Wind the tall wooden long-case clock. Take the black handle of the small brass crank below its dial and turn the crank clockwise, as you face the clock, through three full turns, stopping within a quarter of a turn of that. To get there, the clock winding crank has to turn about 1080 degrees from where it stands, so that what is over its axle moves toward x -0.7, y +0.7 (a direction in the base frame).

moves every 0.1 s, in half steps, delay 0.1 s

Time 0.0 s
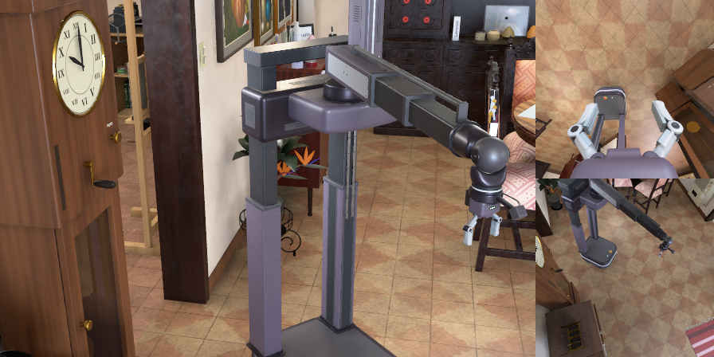C522 R615674591499600500415499447070e610625615

hold
R488500501498502498500
R466500504494504496500
R450498499488510493500
R444496491481518489500
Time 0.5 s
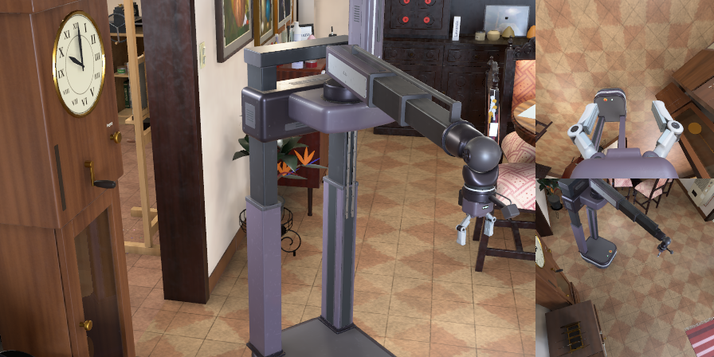C522 R609674591502600495413499450070e603625618

R445494483477524487500
R447492479477528489500
R443492481479530491500
R439490482478530493500
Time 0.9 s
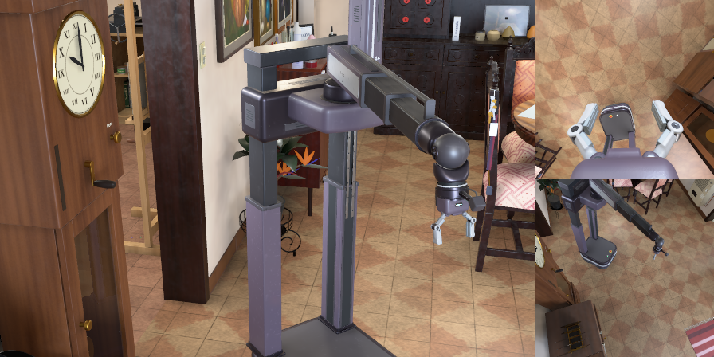C522 R597673588508597477405500468070e590625623

R432492490482532495500
R424492498488536497500
R422496505492536500500
R419498513496538500500
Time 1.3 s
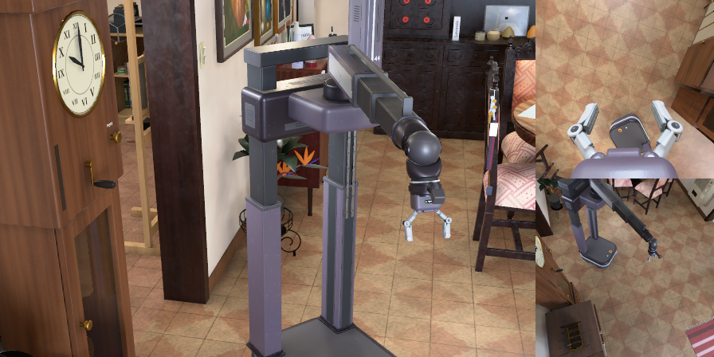C522 R581671587503594466400500493070e578625628

R417500517500538500500
R417500521500538502500
R418500523500538502500
R420500523500538500500
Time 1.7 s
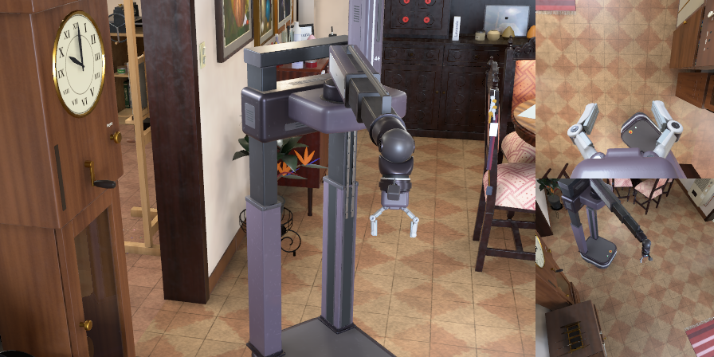C522 R563671592493594466402500522070e567625633

R420500523500536500500
R418500527500538500500
R420500529502538502500
R420500529502538502500
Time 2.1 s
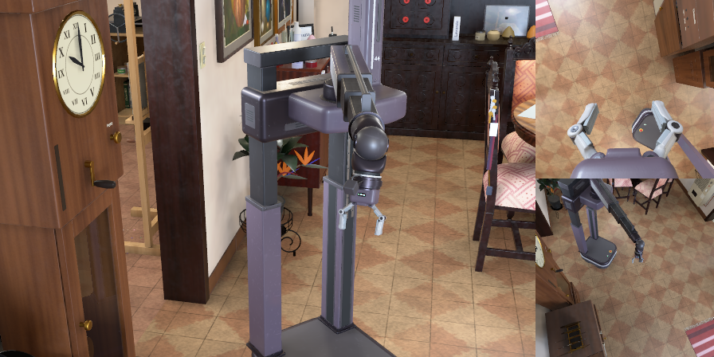C522 R546671598484594470412500548070e555625637

R420500529500536500500
R420500531500536500500
R418500535500538500500
R418498537500538500500
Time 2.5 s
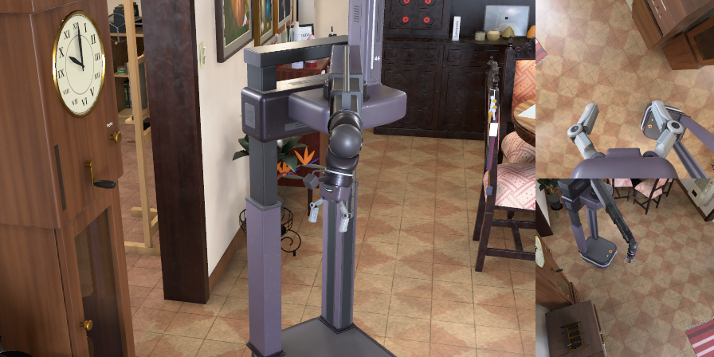C522 R528671605476594476429501570070e544625642

R418498537500538502500
R418500537502538502500
R415502541502538500500
R415500543500536500500
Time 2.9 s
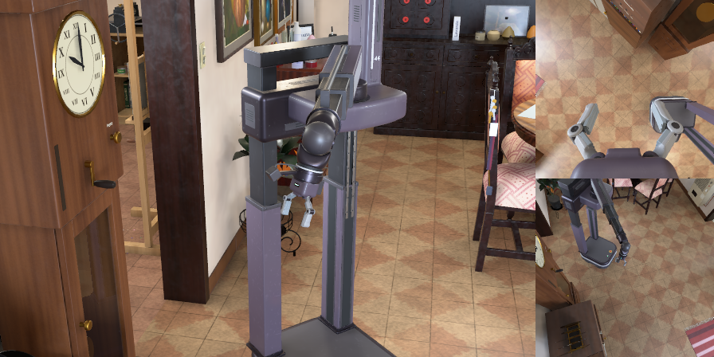C522 R510671614470594484452500588070e530625646

R413498545500536500500
R409498545500538500500
R405500544500538502500
R403500546500536504500
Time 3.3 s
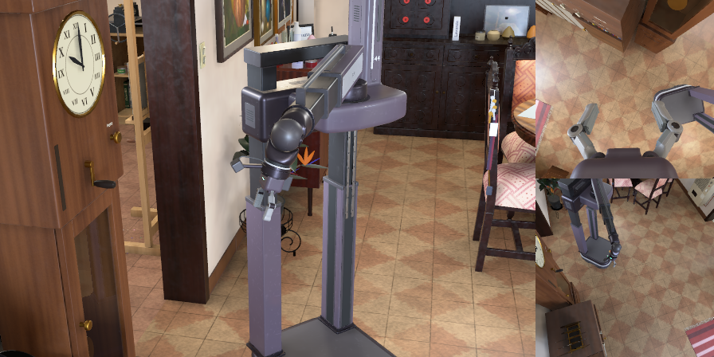C522 R491671624467594492478501598070e515625652

R401496546502534506500
R399494546502532506500
R399494544500528508500
R397494544499526510500
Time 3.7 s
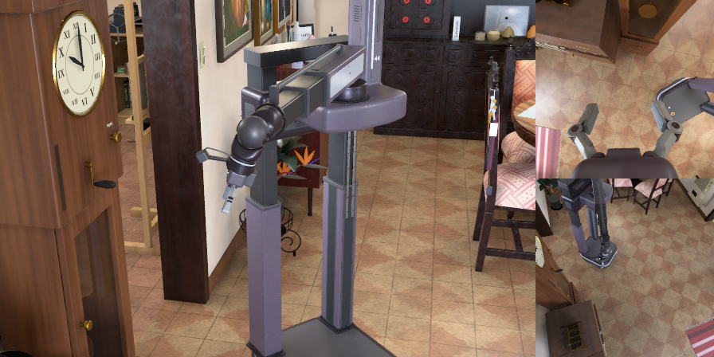C522 R469670635462592501502500600070e498625657

R397492542501524510500
R397492542501522512500
R397492542501518512500
R399492540503516510500
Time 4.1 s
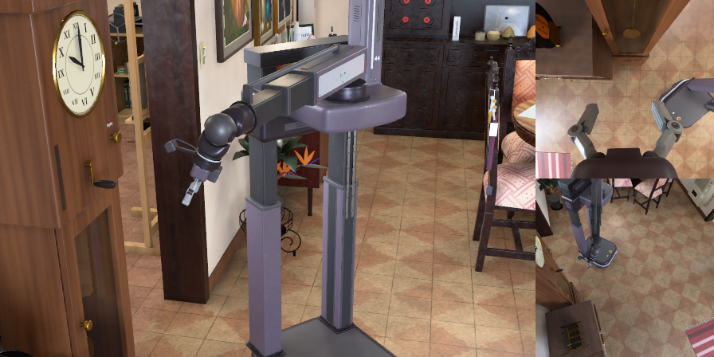C522 R447669645456589508518500598070e482625662

R410492535504512508500
R424494526502508508500
R445496519
R465498512500502502500
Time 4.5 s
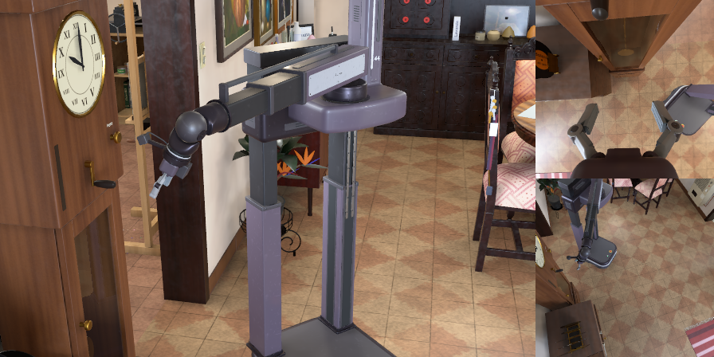C522 R430668651452587512525500597070e468625665

R478498507
R488500501
hold
hold
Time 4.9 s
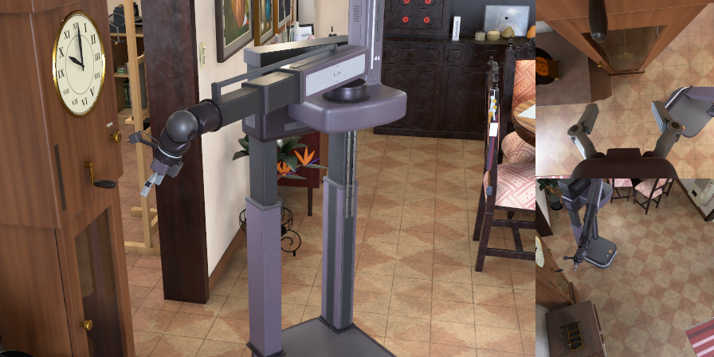C522 R427667652452587512525500597070e465625666

hold
hold
R482500501500500500494
R460500502500498500484
R438500496
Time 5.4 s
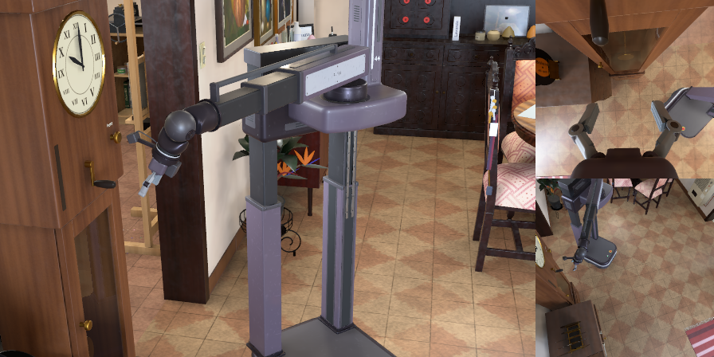C522 R423667652452587512525500597061e462625666

R426502492500498500483
R424502494500496498500
R426500500
R440498504
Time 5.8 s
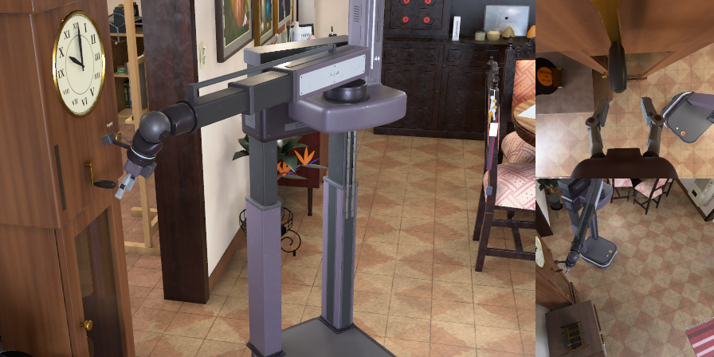C522 R407668652453587511523500597044e447625665

R458500506500500500494
R474500504
R484498503
hold
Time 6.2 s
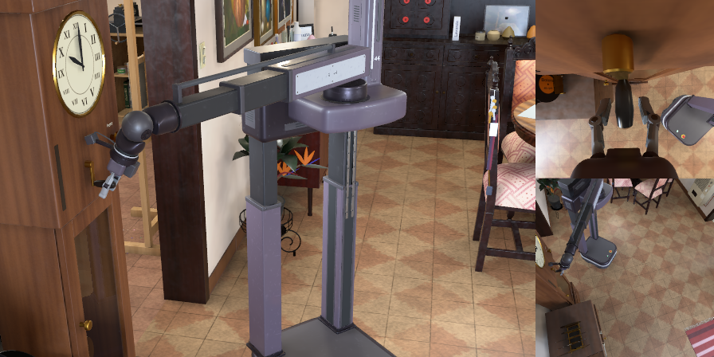C522 R400668653453587511523500597038e440625665

hold
R500500500500500500480
hold
R500500500
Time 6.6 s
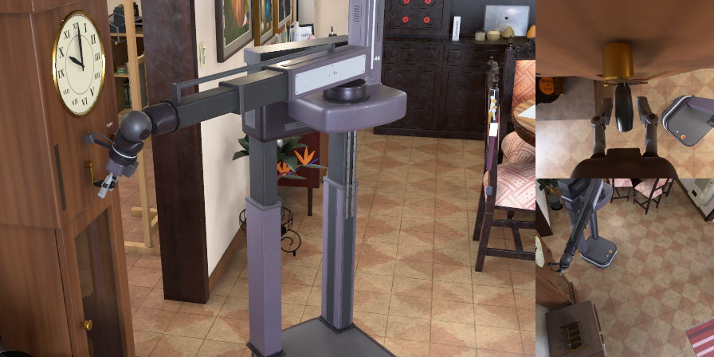C522 R400668653453587511523500597024e440625665

hold
hold
hold
R495496478500500504500
R490490457501500510500
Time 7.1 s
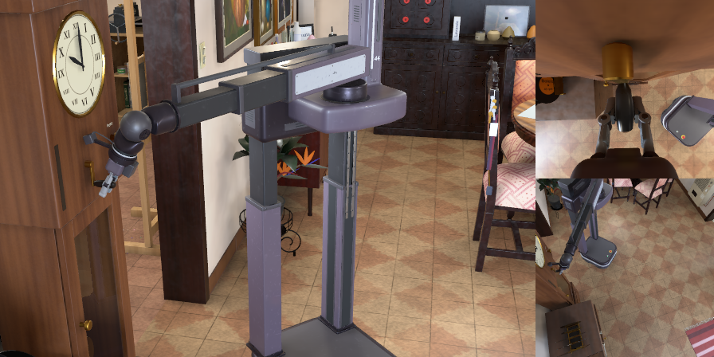C522 R400668652452587511523500597021e440625664

R489480449505500520497
R491472455506500530500
R492462463508500535500
R496456472508500537500
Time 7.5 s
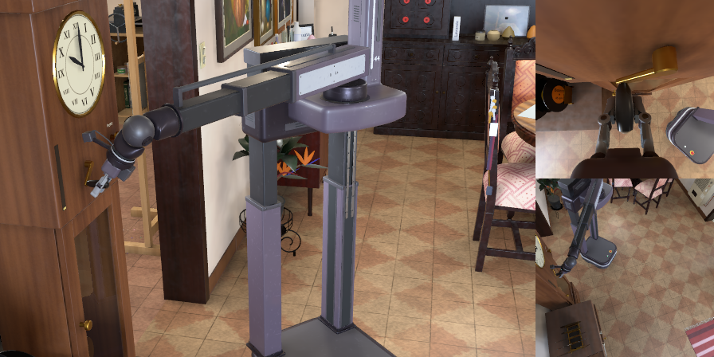C522 R397662643436575515523500597021e444625654

R497452480508498539508
R499450486508498539507
R500446496510500539500
R504446502510500537500
